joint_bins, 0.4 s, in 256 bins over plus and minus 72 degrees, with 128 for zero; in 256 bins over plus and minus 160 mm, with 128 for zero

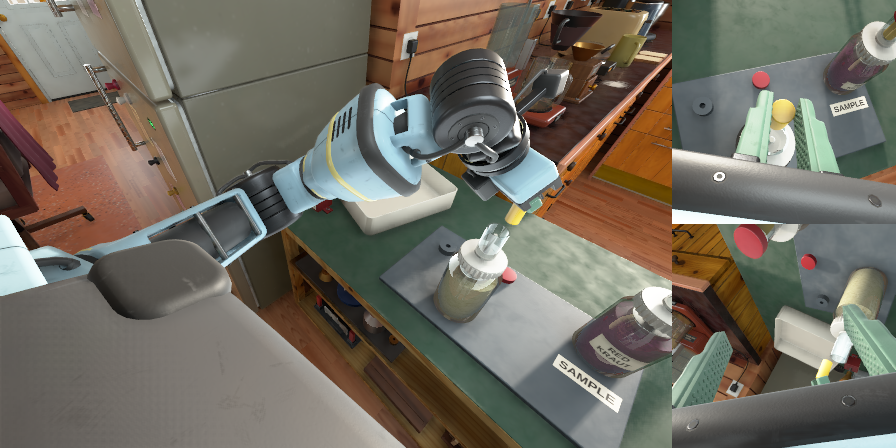R joints 102 50 -49 117 -104 88 153, 535 -199 354, 55 33 -77, -83 15 -53, 92. L joints 91 21 -47 108 -130 89 29, 577 34 305, 57 -42 -71, -58 -81 0, 19. Torso joints 425. Base. Camera 168 51 557, 55 45 -70, 63 -78 0

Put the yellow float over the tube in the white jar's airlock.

128 128 128 128 128 128 128 213 125 131 128 134 128 129 130 38 128 128 128 128
